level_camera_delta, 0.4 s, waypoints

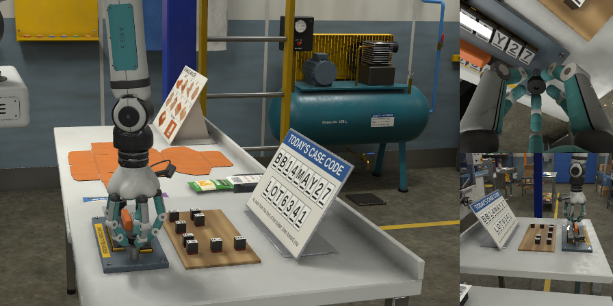R -180 507 1303, 0 100 0, -11 0 -99, 34, tips 0 -26 146, 24 -8 146, 14 20 146, -15 20 146, -24 -8 146. Base. Camera 563, 1 25 97, 100 -2 0

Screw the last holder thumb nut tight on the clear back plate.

R500500500500399500502t500499500i501499501m501501500r499501501l499500501 B500500500
